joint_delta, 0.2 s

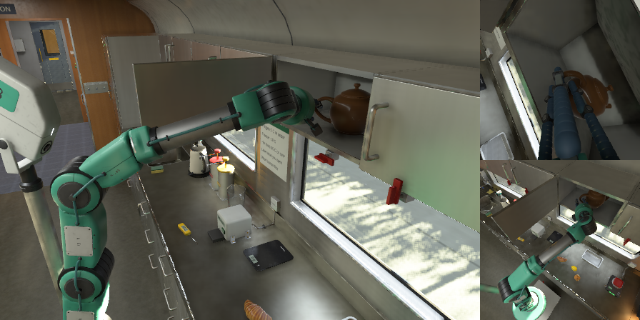R joints 20 12 -12 74 -119 -64 24, 804 -30 1748, 78 55 -29, 19 24 95, 39. Torso joints 53. Camera 189 -824 2017, 38 83 -41, 91 -42 -1

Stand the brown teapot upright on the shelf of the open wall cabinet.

R527474501522512476489509
